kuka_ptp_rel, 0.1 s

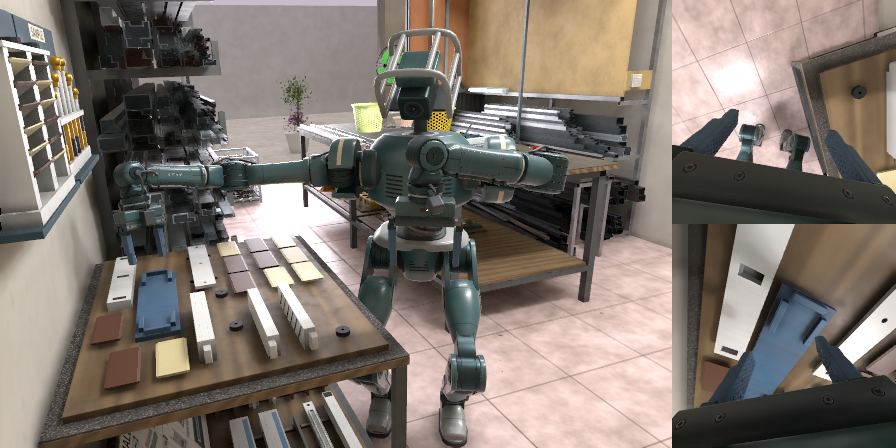R joints 71 80 -54 52 -90 98 82, 394 -666 100, 16 16 -97, -93 36 -9, 77. L joints 100 11 -82 70 -85 103 -120, 518 28 171, 0 0 -100, 0 -100 0, 110. Torso joints 182. Base. Camera 1437 48 532, -93 -20 -30, -20 98 -3

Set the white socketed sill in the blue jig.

R: PTP_REL {A1 1.35, A2 -0.92, A3 -0.21, A4 -2.74, A5 -4.13, A6 -0.01, A7 4.87}
L: PTP_REL {A1 -0.01, A2 -0.02, A3 -0.01, A4 -0.05, A5 -0.01, A6 0.00, A7 -0.03}
